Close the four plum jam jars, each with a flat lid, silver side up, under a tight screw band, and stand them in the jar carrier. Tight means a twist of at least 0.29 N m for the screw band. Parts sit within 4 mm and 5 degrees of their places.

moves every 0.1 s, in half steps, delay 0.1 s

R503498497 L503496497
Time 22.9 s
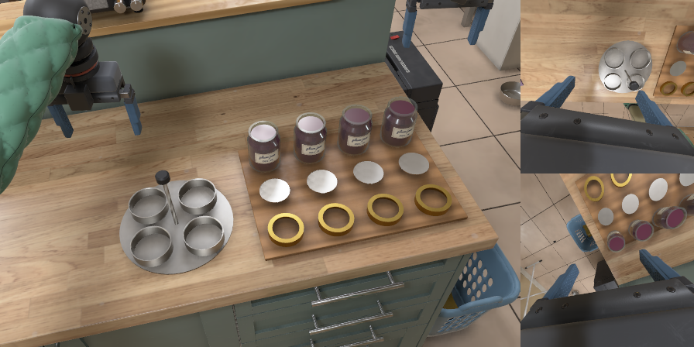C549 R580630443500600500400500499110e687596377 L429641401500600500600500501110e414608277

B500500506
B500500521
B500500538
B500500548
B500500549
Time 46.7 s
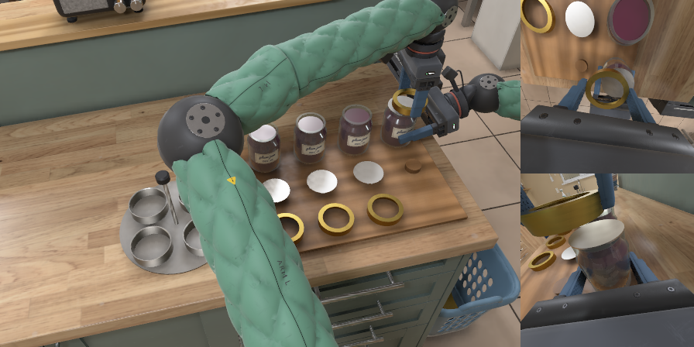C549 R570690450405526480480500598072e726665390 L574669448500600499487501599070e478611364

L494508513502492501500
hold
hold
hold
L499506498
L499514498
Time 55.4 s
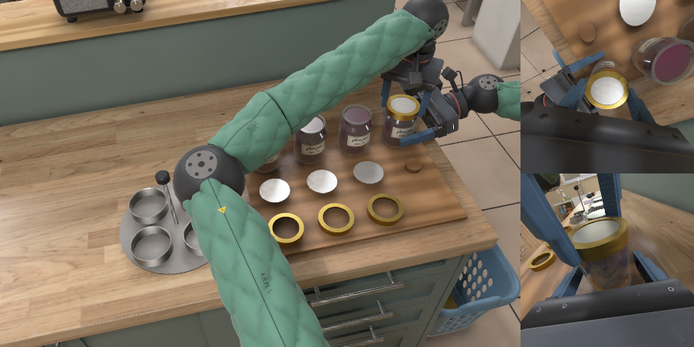C549 R570691450405525480479500598090e726666390 L573677451499600500410500544071e476645374

L499422498500480500500e520462501
L499392496502472501500e527448501
L487378488502462501500e514420485
L470390475502456501500e495416472
L435418457501452498500e457446459
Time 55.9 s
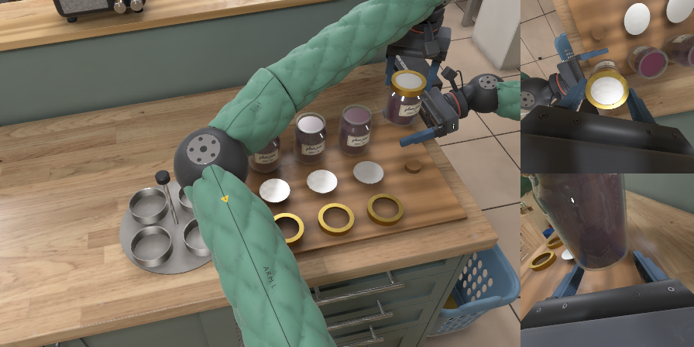C549 R570690450405525480479500598090e726665390 L572655450499600500402499519071e476626369

L405450438501450498500e423454439
L385478429500450500500e406464426
L382486424500450500500e405482424
R501496498 L386494423500452500500e406504426
L384494422499452502500e407510423
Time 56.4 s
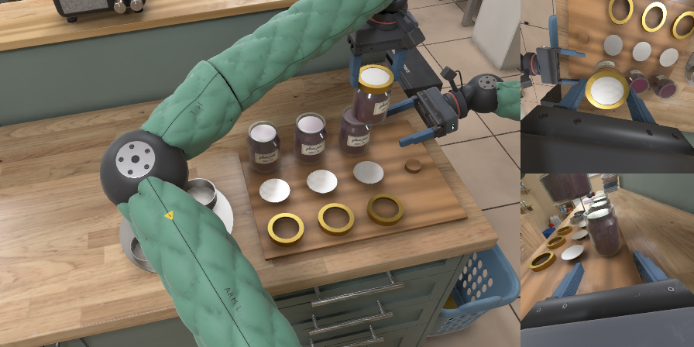C549 R569690450405525480479500598090e726666390 L549646435500600500402500478071e456618353

L386496423499452502500e414514422
L383496422500450500500e416516414
L383496422500452500500e419518409
L381496419498452499500e424522406
L383494420500452500500e430524406
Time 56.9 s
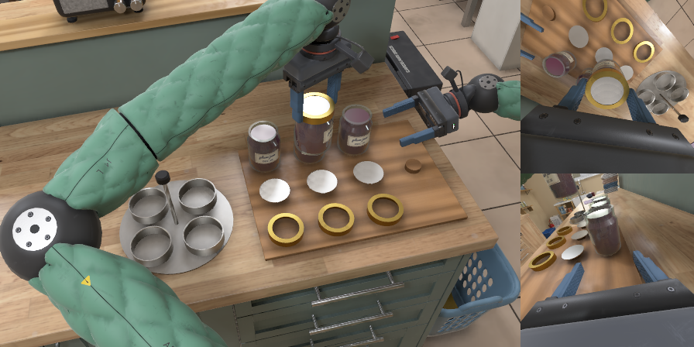C549 R570690450405525480479500598090e726666390 L515646413500600500424500435071e427621323

L383496422500450500500e433530403
L386494425500452500500e443530405
L384496424498452501500e448532405
L383494426499452502500e453536406
L384494431500452500500e459540410
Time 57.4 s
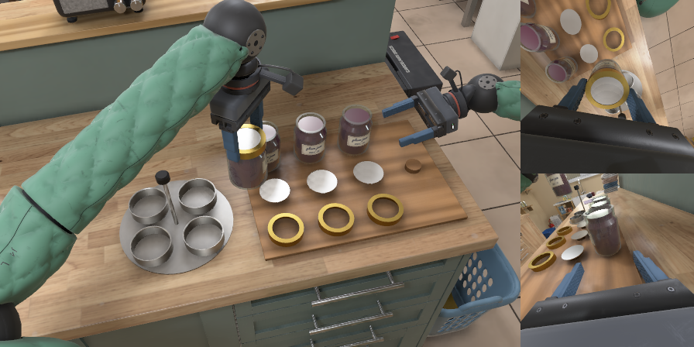C549 R569690450405525480479500598090e726666390 L484646393500600500461500408071e410629294

L383496435500450500500e464542411
L378496439500448500500e471540417
L376502460499448502500e479536434
L381512482499446502500e486532455
L407548497500440500500e488536468
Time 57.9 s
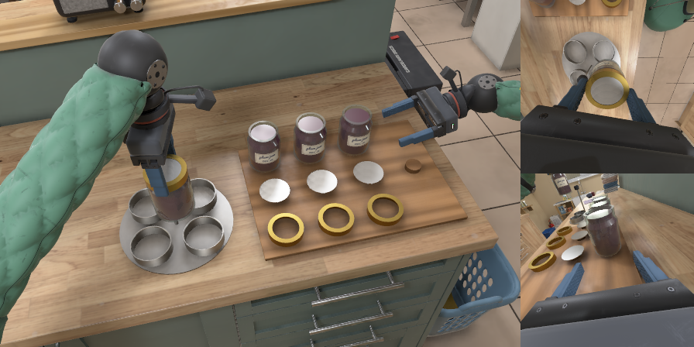C549 R569690450405526480479500598090e726666390 L452647379500600500507500400071e403639271

L443584503500438500500e490538476
L473592501499446502500e492534483
L492574500499458502500e495526495
L501548498500472500500e498512499
L502524499500484500500e499506504
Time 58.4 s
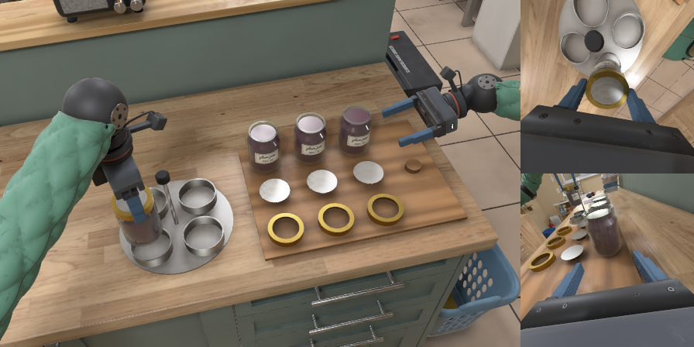C549 R569690450405526480479500598090e726666390 L440665380500600500550500413071e400647265

L503508497
hold
hold
hold
hold
hold
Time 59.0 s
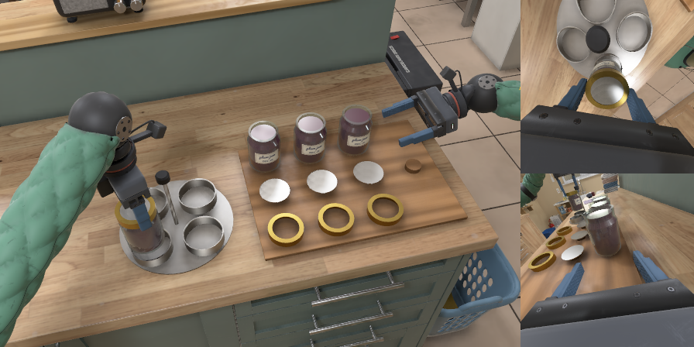C549 R569690450405526480479500598090e726666390 L440670380500600500556500417071e400648264

R505496497 L504492499
R507498498 L507492498
hold
R504498499
R502496499
hold
L502498499
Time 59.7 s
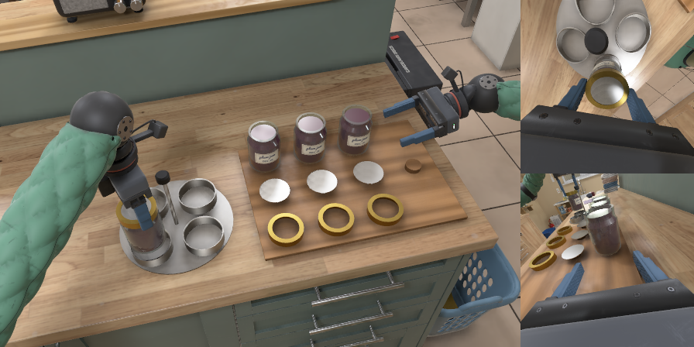C549 R570690450405526480479500598090e726666390 L440670380500600500556500417071e400648264

L504508499
L504518499
L502522499
L501522498
L503520497
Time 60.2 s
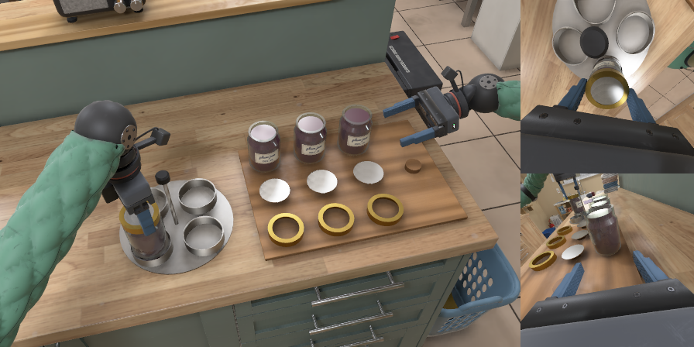C549 R570690450405526480479500598090e726666390 L441675380500600500556500417071e400649264

L503512497
L502504499
L502502499500500500513
hold
hold
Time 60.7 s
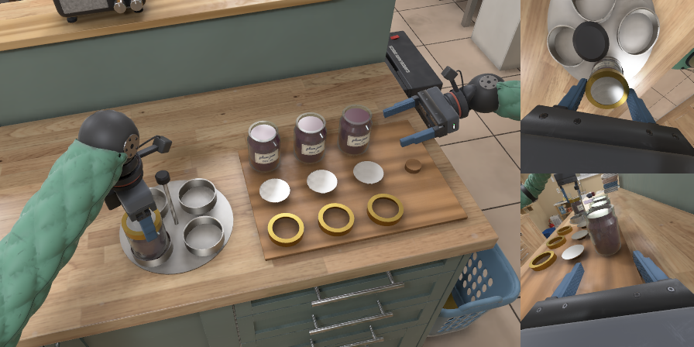C549 R570690450405525480479500598090e727666390 L441679380500600500556500417083e400651263

hold
hold
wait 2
L502476499
L502452499500500500497
L504420499e506470524
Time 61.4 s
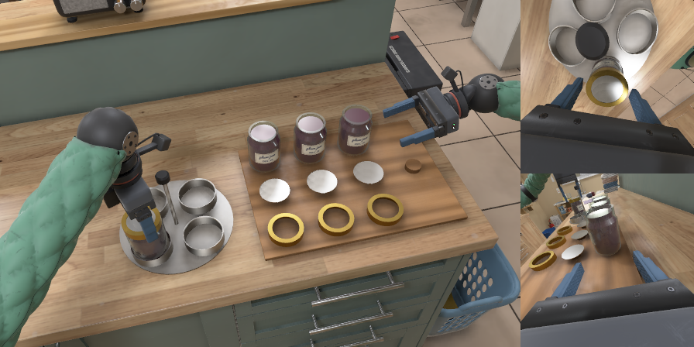C549 R570690450405526480479500598090e726666390 L440674380500600500556500417084e400650264

L510400501500498500500e509458534
L542406512500488500500
L577430528499478502500
L605456539499468502500
L621480544500464500500e527450588
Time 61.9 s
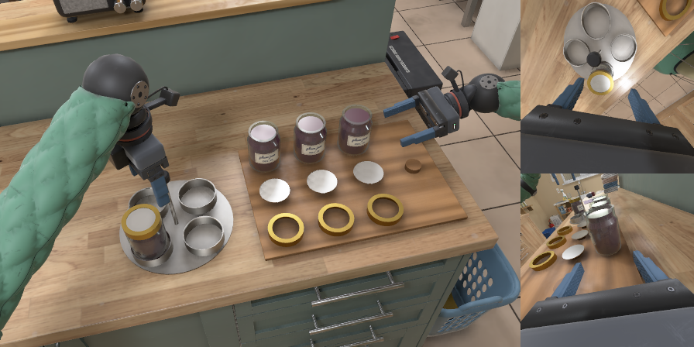C549 R570690450405525480479500598090e727666390 L451655384499600500565500424081e402641272

L627494545500462500500e533448592
L625496543500462500500e537452593
L629496544501462498500e543454599
L630496546501462498500e549454601
L628496546500462500500e555454602
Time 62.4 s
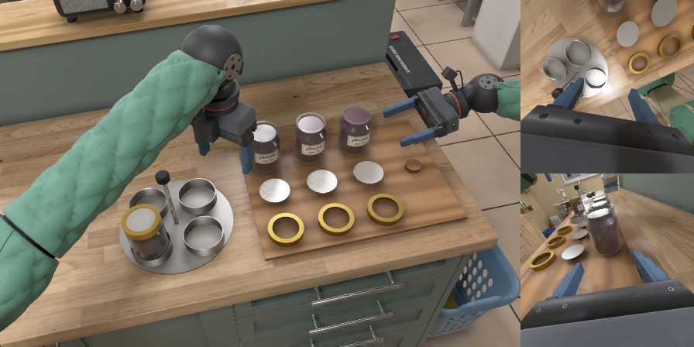C549 R570690450405526480479500598090e726666390 L484654396499600499587500451081e411628294

L628498546502462501500e561456602
L627498545502462499500e566458599
L628498546501462498500e574460601
L623502544501462498500e577464596
L623510544502462501500e582468595
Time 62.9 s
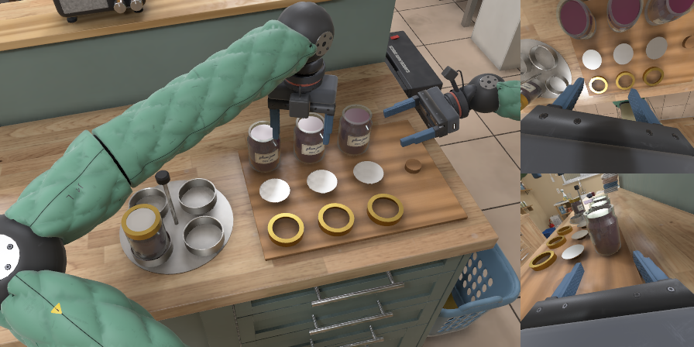C549 R570690450405525480479500598090e726666390 L522655410499600499599501488081e431612323

L617522541502462501500e581478591
L608536538501464498500e577490583
L592556534501466498500e569502575
L574574527502470499500e554518567
L551592518502474499500e538530556
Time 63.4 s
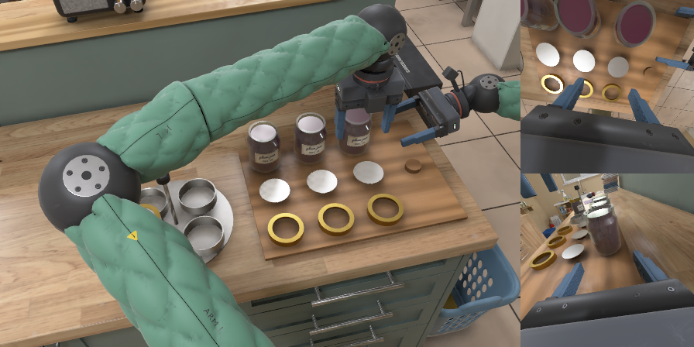C549 R570690450405525480479500598090e726666390 L547665420499600499598501518081e447608339

L528596510501480498500e523538544
L512592503501484498500
L502576499502490501500
L499550498502494501500
L499526496
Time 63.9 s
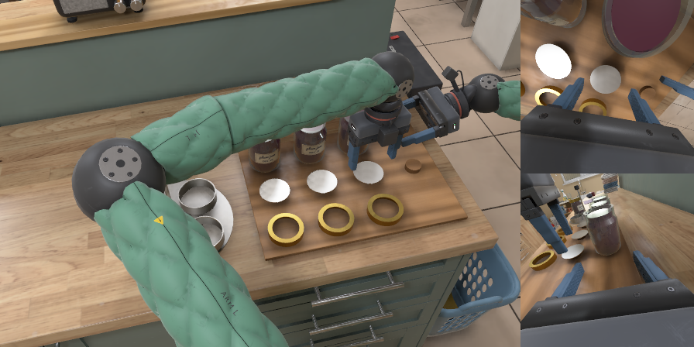C549 R570690450405525480479500598090e727666390 L554689422499600499594501533081e452615348

L499508498
L499500498
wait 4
L497498497
L492498498
hold
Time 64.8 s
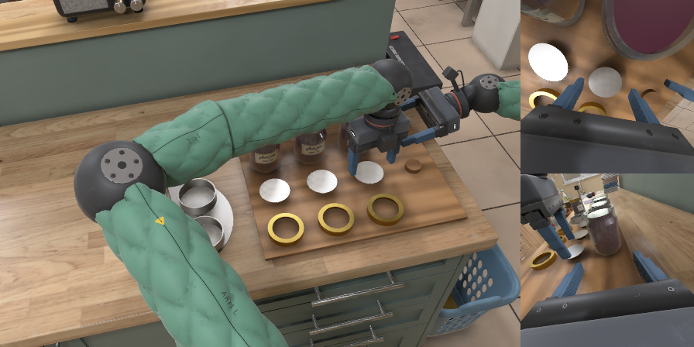C549 R570690450405525480479500598090e727666390 L553691422499600500594501534081e452617349

hold
hold
L499510496500500500495
L497522495e503514511
L495522496
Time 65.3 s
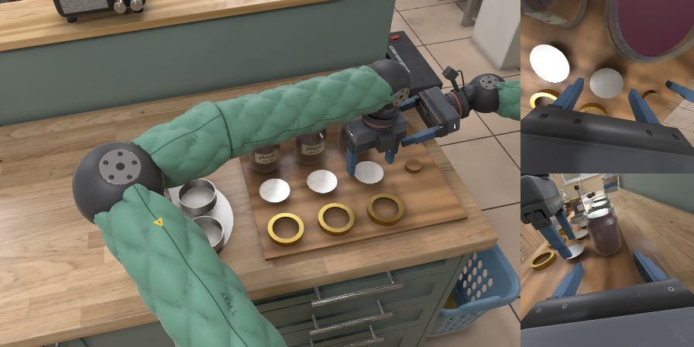C549 R570690450405525480479500598090e727666390 L553692422499600500594501534079e451617349

L497514497
L499508498
L501502498
hold
L499496498501500498484
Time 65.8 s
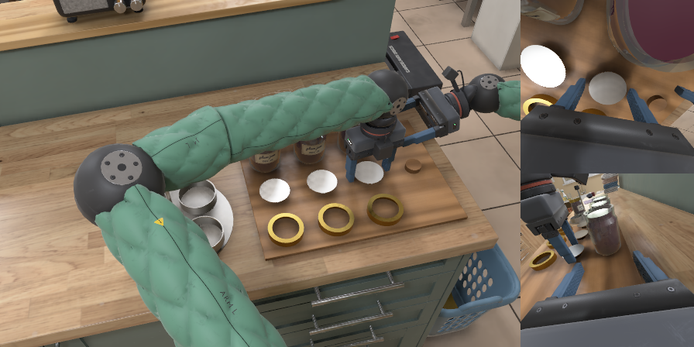C549 R570690450405525480479500598090e727666390 L553697422499600500594501534076e451619350

hold
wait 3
L499498498500500500496
hold
hold
L499478498500498500500
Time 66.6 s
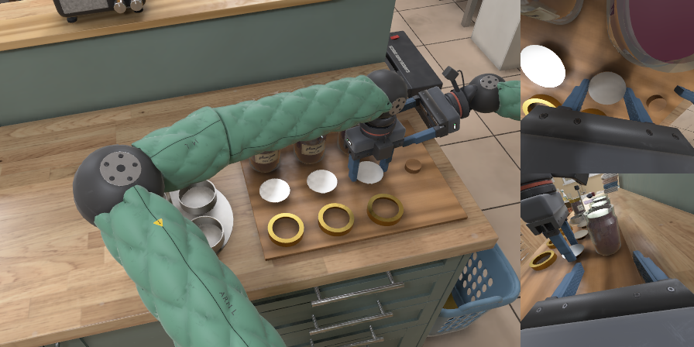C549 R570690450405525480479500598090e727666390 L553696422500600500594500534063e451619349

L499454498500496500500
L501424498502494501500e512472495
L498402499500490500500e515462492
L497388510500486500500e520460495
L492398529500484500500e526468503
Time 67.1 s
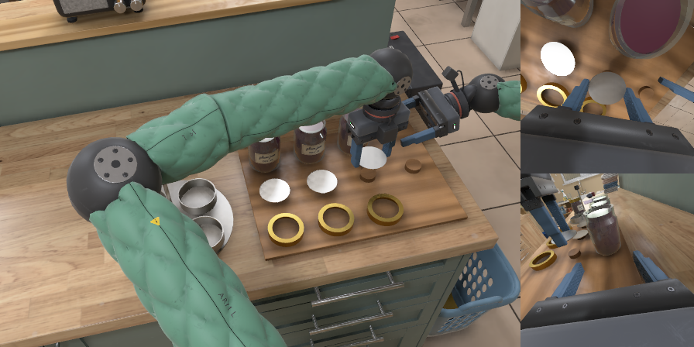C549 R570690450405525480479500598090e727666390 L553682422500600500592500538063e452612346

L483432568500478500500e537486523
L477470597500472500500e547506542
L478502596499474502500e545518548
L482516572502480501500e534524541
L489518539502488501500
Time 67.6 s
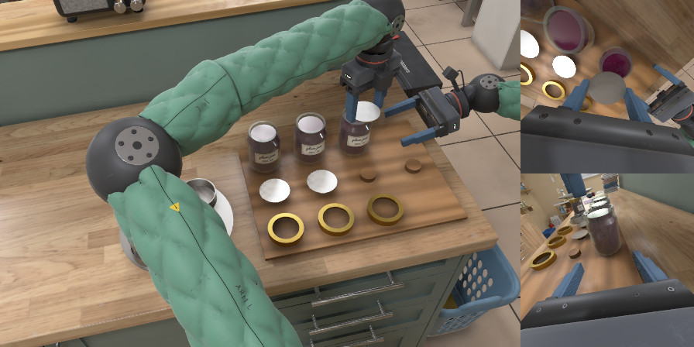C549 R570691450405525480479500598090e726666390 L549668440500600499583501556063e460608350

L494514513502494501500
L498508499
L499502498
hold
hold
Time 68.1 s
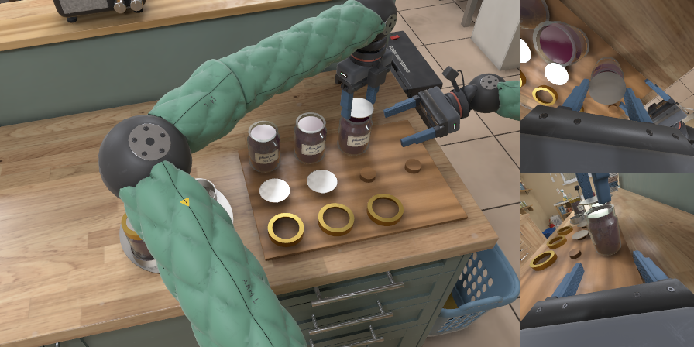C549 R570690450405525480479500598090e727666390 L548671446499600500579501561063e462609353

L499508498
L497516497
L497516497
L499506498500500500510
L499500498
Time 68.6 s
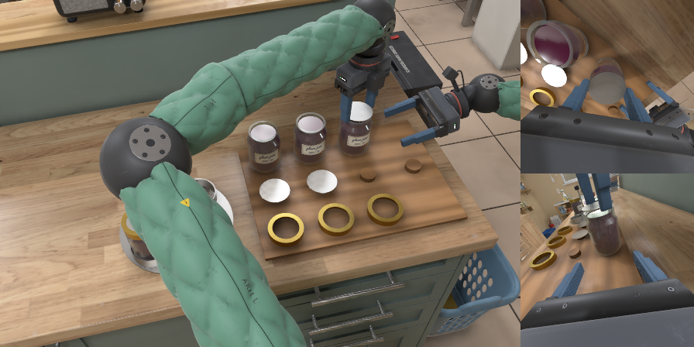C549 R570690450405525480479500598090e727666390 L548674446499600500579501561063e461611353

hold
hold
L499498498
hold
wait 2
R481496493 L500480494500498500508
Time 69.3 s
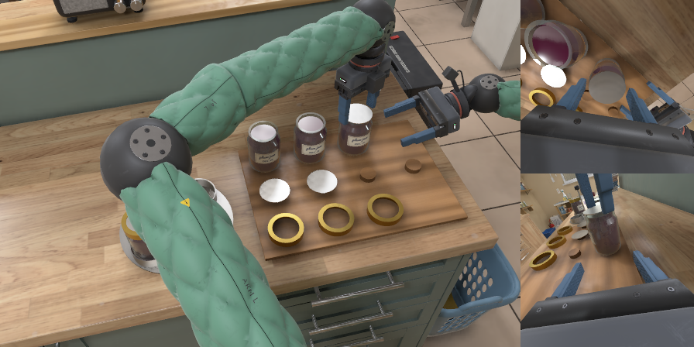C549 R570690450405525480479500598090e727666390 L548675446499600499579501561073e461611353

R463496490 L501464482500494500511
R446496485 L509464444502484499500e492478483
R438496485 L518476405502474499500e482470468
R434496482 L523488380500466500500e475472462
R434498484 L525500372498462499500e477478464
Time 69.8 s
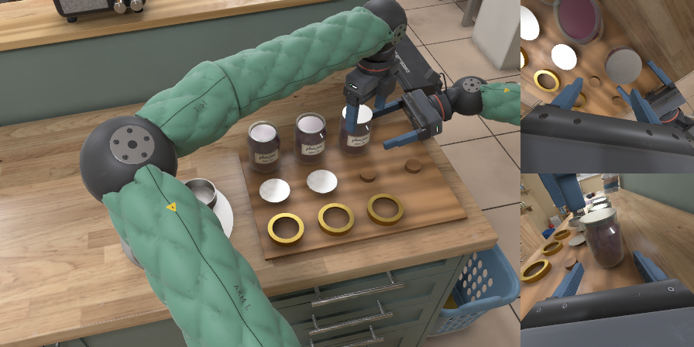C549 R557690447405525480479500598090e718665395 L551669429499600500567500574084e456603345

R437496487 L526514376498462499500e478482467
R445498487 L526532385498464499500e484490477
R461498489 L521556400498466499500e487502488
R477498494501502498487 L516572421500470500500e491512502
L510578449500476500500e498520514
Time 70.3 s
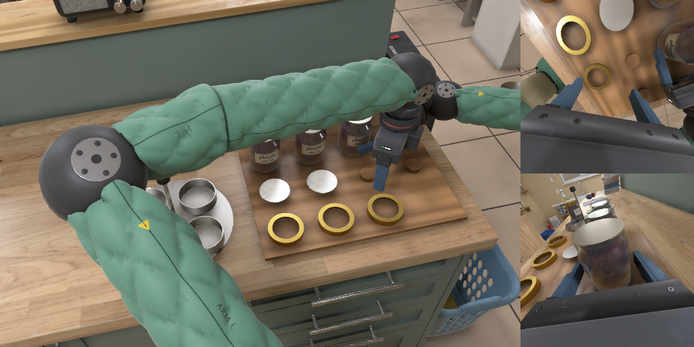C549 R545690445405526480479500598090e709664399 L557680401499600500540500592084e451599337

R497498497500500500473 L505568474498484499500e502526523
R501498498 L503548488498492499500e500524521
R501498498 L501524496
L499508496
hold
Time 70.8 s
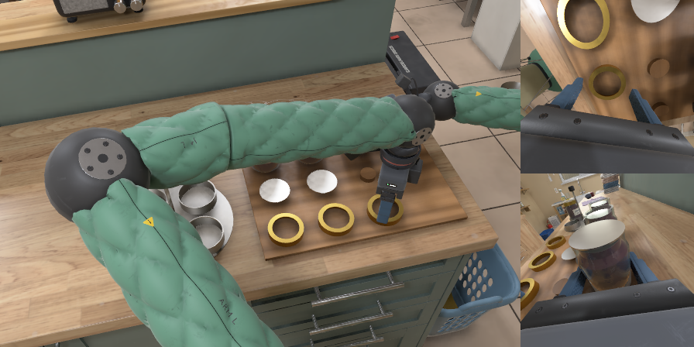C549 R544690445406526480479500598072e709664399 L558692398499600500533501594084e451602339

hold
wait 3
L502498499
hold
hold
hold
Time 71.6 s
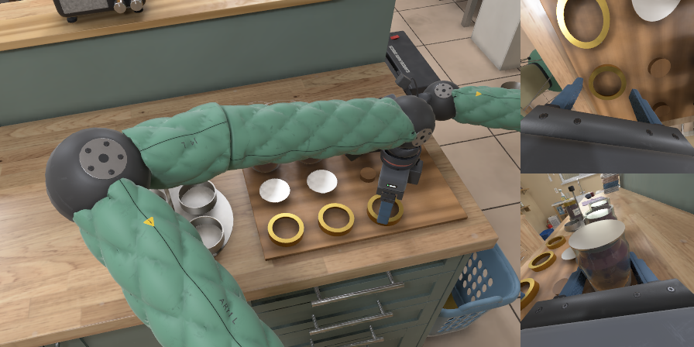C549 R544690445406526480479500598072e709664399 L558692398499600499533501594084e452602340

L501512498
L501526498
L501528498
L500518500
L501510498
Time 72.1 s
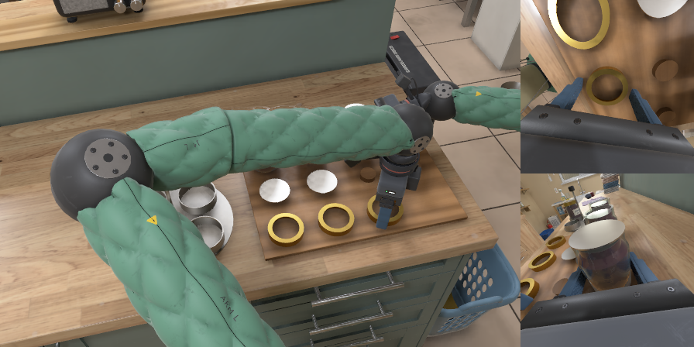C549 R544690445405526480479500598072e709664399 L558697398499600499533501594084e452604341

L499504498
hold
hold
L501498498501500498481
hold
